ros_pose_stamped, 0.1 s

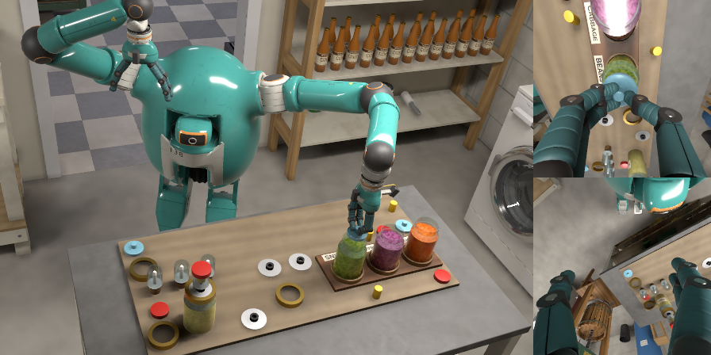R 282 -115 398, 0 0 -100, 0 100 0, 126, tips 0 -75 146, 12 74 147, -12 74 147. L 469 501 193, 0 0 -100, 94 34 0, 3, tips 0 10 145, 12 -12 146, -12 -9 146. Base. Camera 1642 264 1259, -78 -1 -63, -10 99 10
right_pose: {position: {x: 0.2817, y: -0.1145, z: 0.3983}, orientation: {x: 0.000, y: 1.000, z: 0.001, w: 0.001}}
right_gripper: {position: 0.1261}
right_thumb: {thumb_x: 0.0000, thumb_y: -0.0749, thumb_z: 0.1456}
right_index: {index_x: 0.0115, index_y: 0.0736, index_z: 0.1467}
right_middle: {middle_x: -0.0115, middle_y: 0.0736, middle_z: 0.1467}
left_pose: {position: {x: 0.4695, y: 0.5014, z: 0.1930}, orientation: {x: 0.572, y: 0.820, z: -0.002, w: 0.001}}
left_gripper: {position: 0.0034}
left_thumb: {thumb_x: 0.0000, thumb_y: 0.0097, thumb_z: 0.1451}
left_index: {index_x: 0.0115, index_y: -0.0123, index_z: 0.1465}
left_middle: {middle_x: -0.0115, middle_y: -0.0093, middle_z: 0.1459}
base: {forward: 0.0000, left: 0.0000, turn_left: 0.000}

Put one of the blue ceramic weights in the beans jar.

right_pose: {position: {x: 0.2818, y: -0.1146, z: 0.3982}, orientation: {x: 0.000, y: 1.000, z: 0.001, w: 0.001}}
left_pose: {position: {x: 0.4709, y: 0.5012, z: 0.1880}, orientation: {x: 0.572, y: 0.820, z: -0.001, w: 0.001}}
left_gripper: {position: 0.0000}
left_thumb: {thumb_x: 0.0000, thumb_y: -0.0032, thumb_z: 0.1391}
left_index: {index_x: 0.0115, index_y: -0.0014, index_z: 0.1417}
left_middle: {middle_x: -0.0115, middle_y: -0.0011, middle_z: 0.1428}
